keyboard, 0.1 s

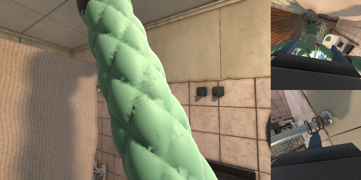R -3 -152 902, -15 69 71, 72 -42 56, 0. L -284 -273 171, 0 100 0, 53 0 85, 110. Camera 1758, 0 -5 100, 100 0 0

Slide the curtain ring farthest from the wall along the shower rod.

R> a5 f1 s8 k1 q1 j1
